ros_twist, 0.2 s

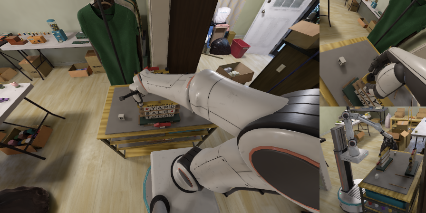R 475 237 252, 0 -1 -100, 92 38 -1, 40, tips 21 35 176, 33 97 178, 9 97 178, -14 57 94, -31 56 84. Base. Head -6 53. Camera 14 149 798, 60 -7 -80, -11 -99 0

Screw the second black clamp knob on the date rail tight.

twist: {linear: {x: 0.004, y: -0.004, z: 0.000}, angular: {x: -0.04, y: 0.01, z: 0.62}}
gripper: {position: 0.040}
thumb: {thumb_x: 0.000, thumb_y: 0.000, thumb_z: 0.000}
index: {index_x: 0.000, index_y: 0.000, index_z: 0.000}
middle: {middle_x: 0.000, middle_y: 0.000, middle_z: 0.000}
ring: {ring_x: 0.000, ring_y: 0.000, ring_z: 0.000}
little: {little_x: 0.000, little_y: 0.000, little_z: 0.000}
cmd_vel: {linear: {x: 0.000, y: 0.000}, angular: {z: 0.00}}
head: {pan: 0.00, tilt: 0.00}
